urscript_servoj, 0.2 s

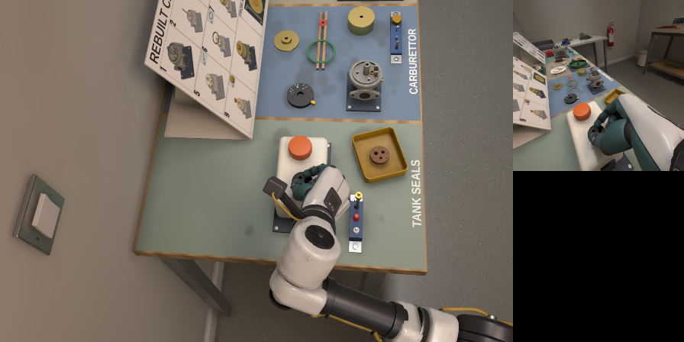R joints 62 9 57 -48 -96 124, 644 -475 959, 52 -42 -74, -63 -78 0, 3, tips 14 33 124, 16 60 125, 6 43 75, -10 40 66, -22 39 59. Torso joints 242. Base. Camera 546 -106 1815, 19 -39 -90, -97 -21 -12
servoj([1.0886, 0.1656, 0.9867, -0.8313, -1.6816, 2.1627])
rq_move(246)
set_thumb([0.014, 0.033, 0.124])
set_index([0.016, 0.060, 0.125])
set_middle([0.006, 0.043, 0.075])
set_ring([-0.010, 0.040, 0.066])
set_little([-0.022, 0.039, 0.059])
set_torso([0.242])
set_base([0.000, 0.000, 0.0000])

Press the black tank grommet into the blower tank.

servoj([1.0800, 0.1667, 0.9700, -0.8272, -1.6653, 2.1811])
rq_move(238)
set_thumb([0.014, 0.032, 0.125])
set_index([0.015, 0.062, 0.126])
set_little([-0.021, 0.039, 0.059])
set_base([0.000, 0.000, 0.0001])
